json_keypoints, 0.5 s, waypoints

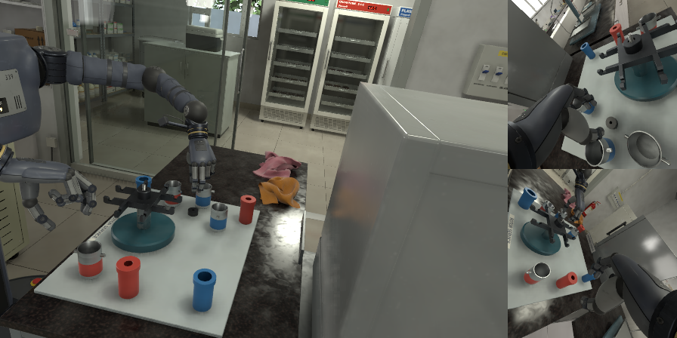R 525 -270 228, 34 6 -94, 53 81 24, 47, tips 15 16 124, 23 77 125, 6 77 125, -10 40 66, -21 40 59. L 609 152 121, 0 -1 -100, -57 82 -1, 46, tips 15 -16 125, 24 -77 125, 7 -77 125, -10 -40 66, -21 -39 60. Camera 935 -724 599, -16 90 -40, 97 23 13
{"right": {"points": [484.8, -276.8, 340.3, 507.4, -297.0, 219.6, 542.8, -242.8, 235.5], "thumb": [14.8, 15.7, 124.0], "index": [23.2, 77.3, 125.4], "middle": [6.0, 77.3, 125.2], "ring": [-9.7, 40.3, 65.7], "little": [-21.2, 39.6, 59.1]}, "left": {"points": [608.6, 152.7, 241.4, 589.8, 178.9, 121.2, 627.6, 124.9, 121.6], "thumb": [14.9, -16.1, 124.5], "index": [23.6, -77.1, 125.5], "middle": [6.7, -77.0, 125.0], "ring": [-9.7, -40.2, 66.4], "little": [-21.0, -39.5, 59.8]}}

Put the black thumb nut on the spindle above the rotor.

{"right": {"points": [485.0, -276.8, 340.3, 507.6, -297.0, 219.5, 543.0, -242.8, 235.4], "thumb": [14.4, 15.3, 124.0], "index": [23.1, 77.2, 125.4], "middle": [5.4, 77.3, 125.1], "ring": [-9.8, 40.3, 65.4], "little": [-21.8, 39.7, 59.1]}, "left": {"points": [609.8, 152.6, 147.5, 591.0, 179.7, 27.6, 628.6, 126.0, 27.5], "thumb": [15.4, -16.9, 124.2], "index": [23.6, -77.3, 125.5], "middle": [6.7, -76.5, 125.2], "ring": [-9.8, -40.6, 66.3], "little": [-20.7, -39.5, 59.8]}}
